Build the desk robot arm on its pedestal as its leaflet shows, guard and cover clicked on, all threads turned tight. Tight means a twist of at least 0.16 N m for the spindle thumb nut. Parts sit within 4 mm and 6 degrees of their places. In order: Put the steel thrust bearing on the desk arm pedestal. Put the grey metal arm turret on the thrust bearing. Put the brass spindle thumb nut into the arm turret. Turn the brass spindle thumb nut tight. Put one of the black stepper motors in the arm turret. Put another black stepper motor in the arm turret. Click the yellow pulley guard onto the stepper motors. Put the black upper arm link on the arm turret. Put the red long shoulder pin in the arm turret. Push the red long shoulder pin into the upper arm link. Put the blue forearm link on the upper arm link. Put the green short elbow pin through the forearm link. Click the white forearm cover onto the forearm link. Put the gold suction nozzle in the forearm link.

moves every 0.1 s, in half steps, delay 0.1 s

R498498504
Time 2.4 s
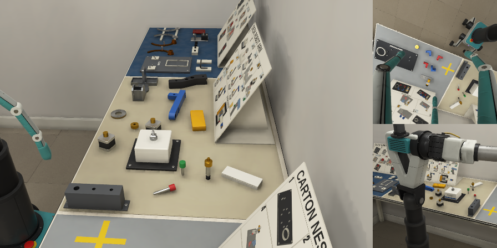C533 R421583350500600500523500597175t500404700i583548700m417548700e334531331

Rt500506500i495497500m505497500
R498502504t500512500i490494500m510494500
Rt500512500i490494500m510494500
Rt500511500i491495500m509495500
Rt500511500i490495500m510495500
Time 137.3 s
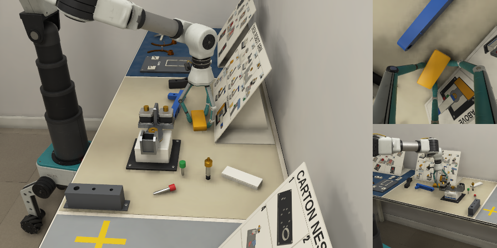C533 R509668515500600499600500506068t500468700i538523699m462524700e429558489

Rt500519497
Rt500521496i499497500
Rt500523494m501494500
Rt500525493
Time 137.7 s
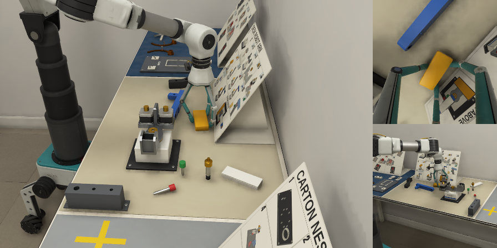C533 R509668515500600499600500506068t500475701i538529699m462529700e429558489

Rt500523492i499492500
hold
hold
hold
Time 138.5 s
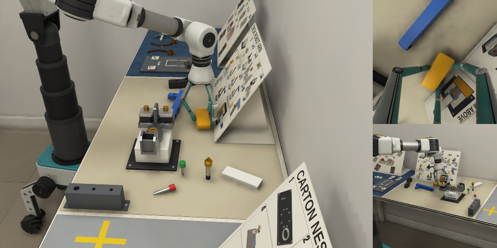C533 R509666514500600499600500506068t500480699i538533699m462533700e429557489

R497466501
R499476502
R498484504
hold
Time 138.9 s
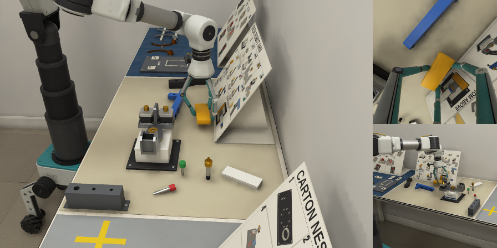C533 R509661514500600499600500506068t500480699i538533699m462533700e429553487

hold
hold
R493482497500492500500
R485464490501480498500
R468442478501464498500
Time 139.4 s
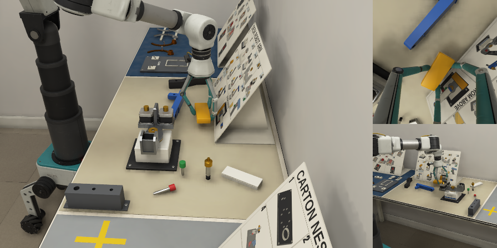C533 R509660514500600499600500508068t500480699i538533699m462533700e427552486

R452426466501450498500
R438416453500436500500e439448429
R429412444500428500500e430442427
R422414441500422500500
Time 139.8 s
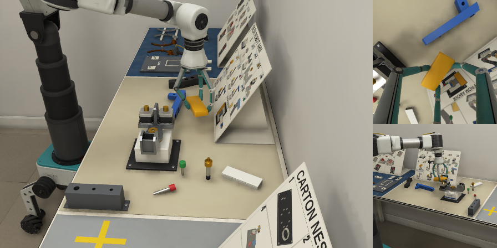C533 R503650509501600500595499532068t500480699i538533699m462533700e421546477

R419416437500420500500
R415422436500418500500
R415428436498416499500
R419440437498414499500
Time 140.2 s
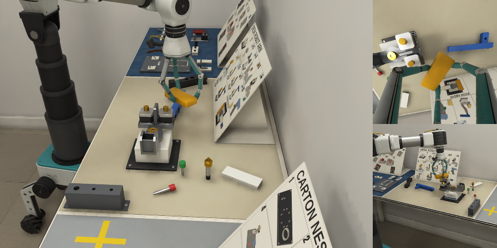C533 R488634497502600501566498575068t500480699i538533699m462533700e401536462

R424456442498414499500
R438484453498422499500e433492468
R454510467500434500500
R473526483499456502500
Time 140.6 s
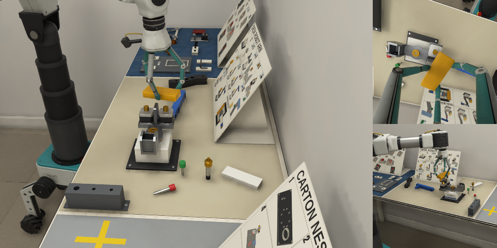C533 R476628487503600501523498597068t500480699i538533699m462533700e388535456

R487528494
R497518501
hold
hold
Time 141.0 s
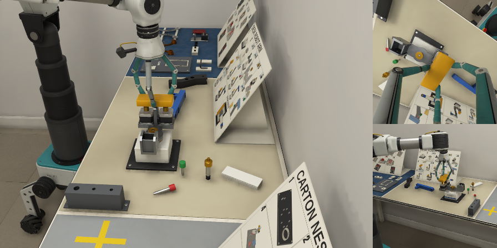C533 R474633485502600501509499600068t500480699i538533699m462533700e388536455

R497498501
hold
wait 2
R497498501502498501500
R498498499504498502500
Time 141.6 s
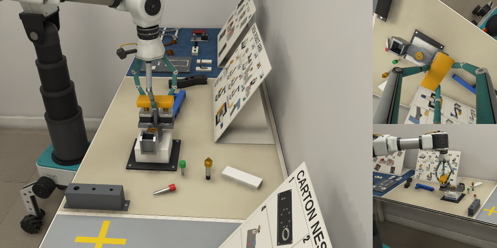C533 R474633485502600501509499600068t500480699i538533699m462533700e388536455

R498500499
R498502499
R497506501
R498508504
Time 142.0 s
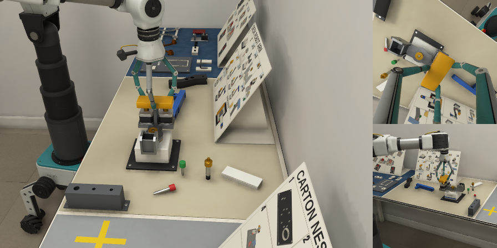C533 R473634485501600503508497600068t500480699i538533699m462533700e388536455

R498512504
R498514504
R499518502500500500500
R499520502
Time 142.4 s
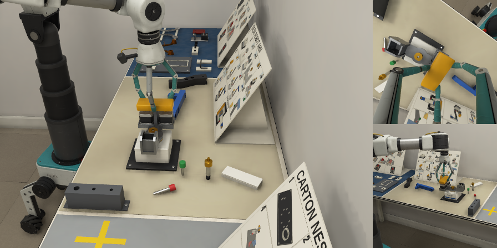C533 R473636485501600503508497600068t500480699i538533699m462533700e388537456

R499522502
R497522501
R496524503
R496530503
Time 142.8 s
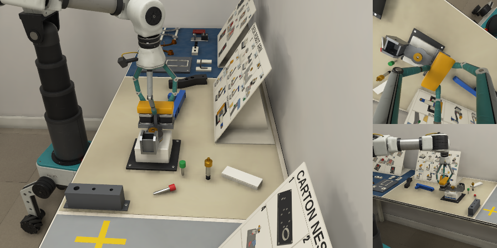C533 R474639485502600503508497600068t500481698i538534699m462534699e389539456

R496530503
R496524503
R496512503t500494503
R496500503t500490505
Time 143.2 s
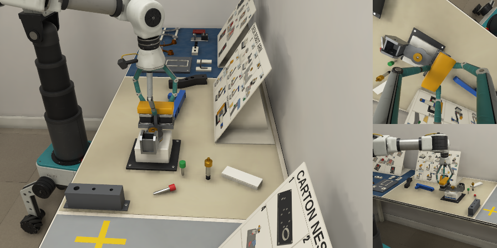C533 R474640485502600503508497600069t500480698i538534699m462534699e389539456

R496492503t500491504
R495482497t500495502
R495484496t500503499
Rt500506498
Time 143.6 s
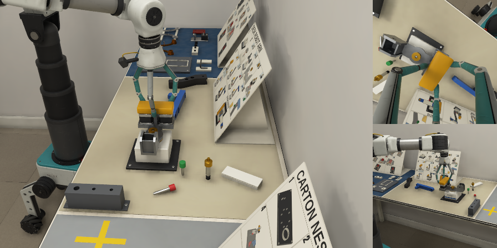C533 R474639486501600503508496600070t500471702i538528700m462528700e389539456

R498490495
Rt500507497
Rt500510496
Rt500513495
Rt500515494
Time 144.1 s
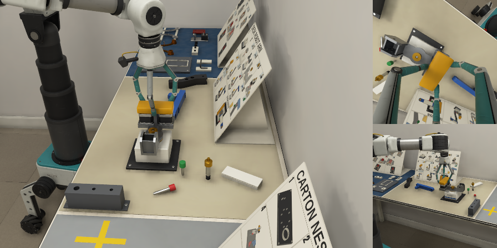C533 R474639485501600503508497600069t500474700i538529700m462529700e389539456

Rt500517494
Rt500518495
hold
hold
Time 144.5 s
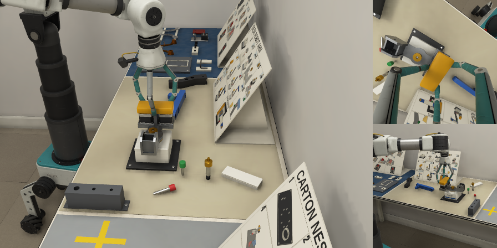C533 R473639485501600503508497600068t500477699i538531700m461531700e388539456

Rt500485500i519510500m480511499
Ri523513498m476512498
Ri524512498m476512498
Rt500491500i511504498m488504498
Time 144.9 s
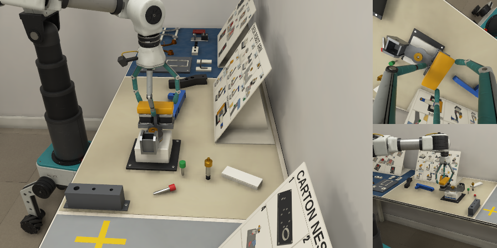C533 R473638485501600503508497600110t500464699i559543698m439543699e388538456

Rt500498501i499494501m500495501
Ri494491501m505492501
Ri494492501m506492501
Rt500501500i496495501
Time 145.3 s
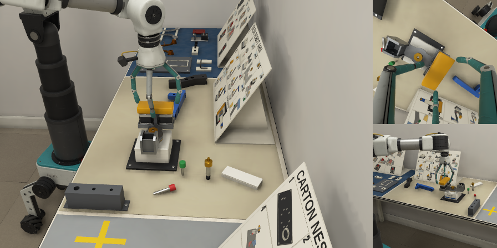C533 R473638485501600503508497600105t500461700i558535699m441536699e388539456

hold
Ri499498500m501499500
Ri498496500
Ri497495500
Ri497495500
Ri496495500
R497490501
R497476501e498488499
R498466499i496496501
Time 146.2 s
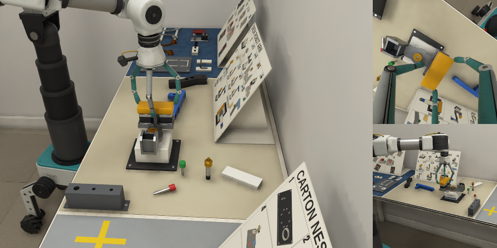C533 R473638485501600503509497600101t500462699i556532699m442534699e388538456

R499466502i496497501
R499474502i496498501m500499501
Ri500501500
Ri503503499
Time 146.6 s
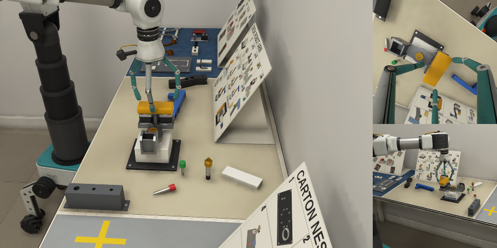C533 R473633484501600503508497600098t500462699i552529700m442534700e388536455

hold
hold
R500484513t500498500i497499500m501499500
R504474529500498500500i492495500m506497499
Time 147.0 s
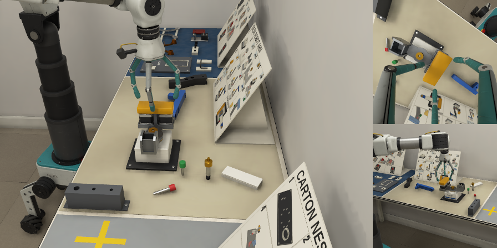C533 R473632485501600503508497600100t500462699i555532699m442533700e388536455

R513470557500496500500i489494500m509495499
R521480583500492500500i489494500m510494500
R530494605497488501500i489494500m511494500e566494529
R537506619497486501500i490494500m511494500e576498540
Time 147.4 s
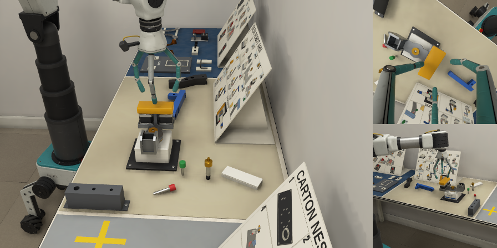C533 R475629492501600503506497600087t500460699i545526699m450529699e391535457

R540516625498486499500i496497500m510494500e586506547
R539520627500488500500m501499500e582512550
R538528626500488500500t500507499i491495499m508495499e585514558
R540528625500488500500t500499500i498499500m502499500
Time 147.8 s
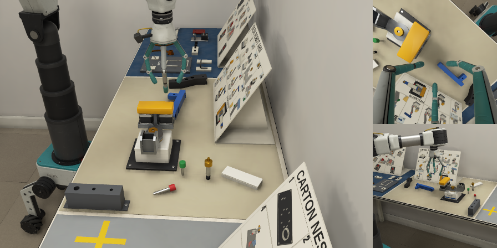C533 R483632514500600502498498600072t500460699i537521699m461522699e409536467

R540528625499488497500t500503500i495497500m506496500
R538532624499488497500t500496501i503502501m500500501
R538534624501488498500t500498500e575526575
R539534623500488500500e575524584
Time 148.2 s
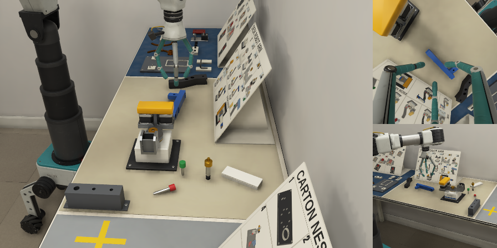C533 R490637535500600501491499600065t500462700i533519700m466520699e423539480

R539536623500488500500e571526589
R539534623498488499500e567528596
R538534624499488497500e560532597
R539534623499486497500e557534604
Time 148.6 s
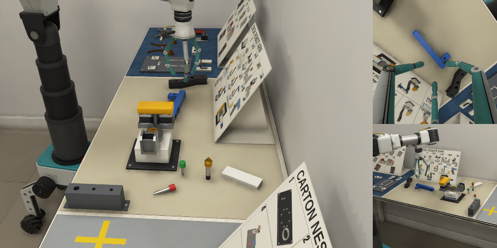C533 R497644556500600501483499599068t500460699i534520700m465520700e436543496

R537536622501486498500e550536605
R537536619500486500500e543536611
R533536613498488499500e535536609
R531532603499488497500e527532601
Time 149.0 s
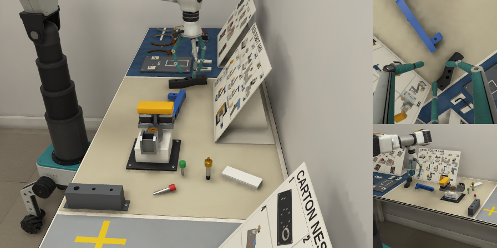C533 R503649573500600501476499597068t500460699i534520700m465520700e442548510

R523528586499488497500
R518526568499488497500
R511524543
R505524522
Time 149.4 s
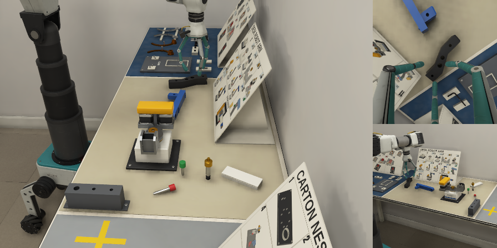C533 R508655589500600500470500595068t500460699i534520700m465520700e446553526

R501516507
hold
hold
hold
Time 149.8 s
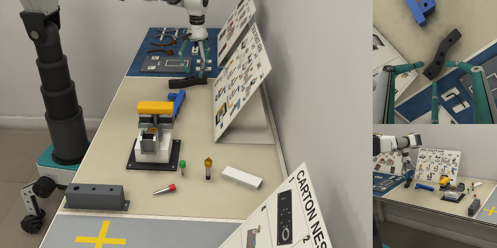C533 R509658591500600500468500595068t500460699i534520700m465520700e447555530

hold
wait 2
R496514503500498500500
R496528505
R496542505
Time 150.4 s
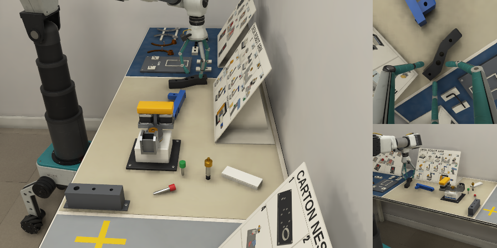C533 R508660591500600500467500595068t500460699i534520700m465520700e446557530

R498542504
R499534502500500500500
R499522502
R499508502500500500500
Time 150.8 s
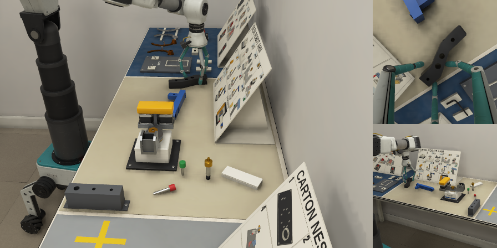C533 R508666592500600500467500595068t500460699i534520700m465520700e446560532

hold
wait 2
Rt500509502
hold
Rt500510501
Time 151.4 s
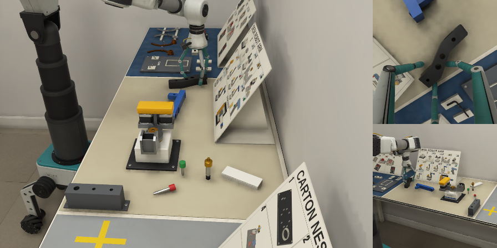C533 R508667592500600500467500594064t500465701i534520700m465520700e446561532

Rt500512500
Rt500512499
Rt500512499
Rt500513498
